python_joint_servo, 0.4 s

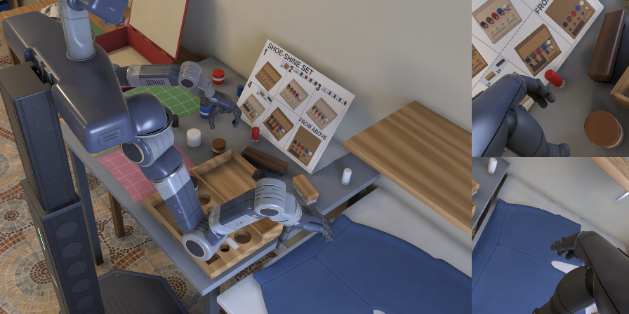R joints 66 37 1 105 33 -116 -35, 329 -521 223, 0 0 -100, 98 -17 0, 96, tips 15 -12 123, 21 106 124, 4 106 125, -13 107 122, -28 104 102. L joints 43 46 -82 97 29 -67 29, 517 91 84, 0 -1 -100, -94 34 0, 62, tips 15 -8 125, 24 -85 125, 6 -85 125, -10 -40 66, -22 -39 60. Torso joints 664. Base. Camera -339 -1125 1290, 44 59 -67, 82 -57 4
right.servo_j([1.152, 0.647, 0.012, 1.832, 0.583, -2.017, -0.606])
right.gripper.move(0.096)
right.move_thumb(0.015, -0.012, 0.123)
right.move_index(0.021, 0.106, 0.124)
right.move_middle(0.004, 0.106, 0.125)
right.move_ring(-0.013, 0.107, 0.122)
right.move_little(-0.028, 0.104, 0.102)
left.servo_j([0.743, 0.796, -1.425, 1.693, 0.513, -1.177, 0.499])
left.gripper.move(0.062)
left.move_thumb(0.015, -0.008, 0.125)
left.move_index(0.024, -0.085, 0.125)
left.move_middle(0.006, -0.085, 0.125)
left.move_ring(-0.010, -0.040, 0.066)
left.move_little(-0.022, -0.039, 0.060)
torso.move(0.664)
base.move(0.000, 0.000, 0.000)

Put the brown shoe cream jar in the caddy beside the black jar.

right.servo_j([1.151, 0.645, 0.012, 1.832, 0.582, -2.015, -0.607])
left.servo_j([0.715, 0.730, -1.479, 1.798, 0.402, -1.253, 0.599])
left.move_thumb(0.015, -0.009, 0.125)
left.move_ring(-0.010, -0.040, 0.065)
left.move_little(-0.021, -0.039, 0.060)
